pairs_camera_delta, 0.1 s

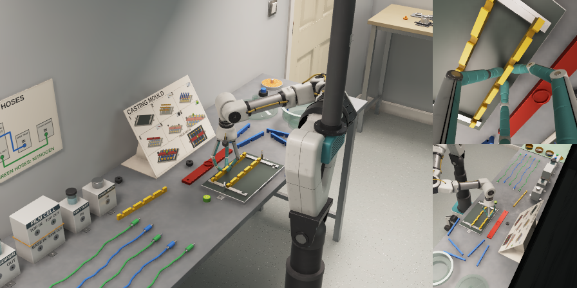R 39 99 2334, 0 85 53, -83 -30 48, 17, tips 0 -9 199, 15 9 199, -16 9 199. Base. Camera 1298, 0 -86 -51

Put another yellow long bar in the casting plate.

position x=+0 y=+3 z=+2 rotation rx=-0.4 ry=-0.2 rz=+0.4 grip=-15 thumb thumb_x=+0 thumb_y=+15 thumb_z=-6 index index_x=-2 index_y=-10 index_z=-2 middle middle_x=+2 middle_y=-11 middle_z=-2 | base forward=+0 left=+0 turn_left=+0.0
